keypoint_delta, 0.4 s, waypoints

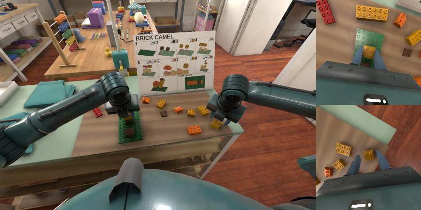R 252 428 332, 20 95 23, 76 0 -65, 47. L -127 418 349, -5 95 32, 98 0 17, 31. Base. Camera 1206, 0 72 69, 100 0 0

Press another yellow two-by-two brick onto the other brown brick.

R500510500502500500501500499 L502505500468500495529500505 B500500500
